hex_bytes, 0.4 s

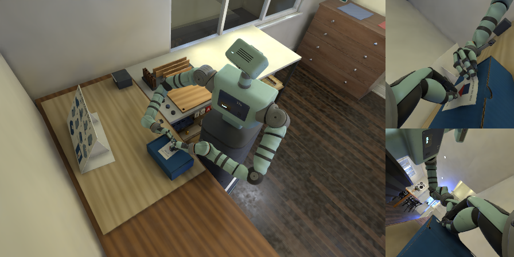R -22 1141 776, 63 58 -52, 42 -81 -40, 0, tips 13 35 104, 18 43 105, 3 44 105. L -17 1136 716, -56 82 10, 81 57 -14, 0, tips 12 -35 104, 18 -43 105, 3 -41 105. Base. Camera 2050, 7 79 61, 100 -9 0

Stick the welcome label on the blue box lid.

800800800800800800FFF7FE7E480F8038248157FE80E808807851880800800800FFF800800800800800800800800800800800800
